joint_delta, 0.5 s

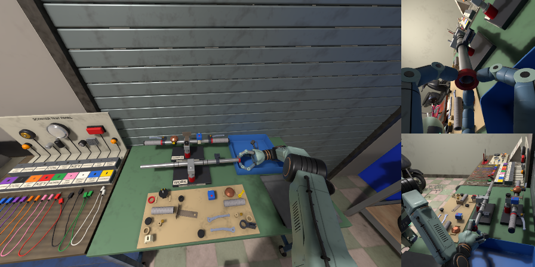R joints 24 74 50 67 107 42, 559 -29 113, -7 99 -15, 2 -15 -99, 30, tips 0 -25 132, 18 11 132, -19 12 132. Torso joints 279. Base. Camera 58 208 739, 77 -2 -64, -3 -100 0

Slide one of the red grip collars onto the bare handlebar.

R508526470528528512484t500505498i493497496m507497496 B500500500
